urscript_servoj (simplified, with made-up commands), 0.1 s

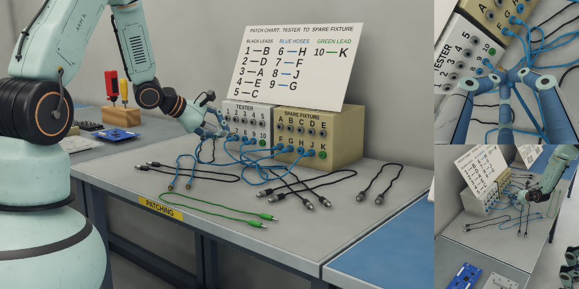R joints -19 25 129 -130 46 -37, 531 52 109, 79 -29 -54, -59 -11 -80, 6, tips 0 -9 146, 12 3 145, -11 3 145. Torso joints 272. Base. Camera -370 -846 415, 67 69 -26, 71 -70 -4
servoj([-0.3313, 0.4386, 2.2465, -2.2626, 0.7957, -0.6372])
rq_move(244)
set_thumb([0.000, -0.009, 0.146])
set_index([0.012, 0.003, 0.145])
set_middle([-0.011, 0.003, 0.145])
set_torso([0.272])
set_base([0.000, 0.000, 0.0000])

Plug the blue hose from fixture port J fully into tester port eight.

servoj([-0.3369, 0.5077, 2.1788, -2.3845, 0.7788, -0.5983])
rq_move(255)
set_thumb([0.000, -0.007, 0.145])
set_index([0.001, 0.001, 0.140])
set_middle([0.000, 0.001, 0.140])
set_base([0.000, 0.000, 0.0001])
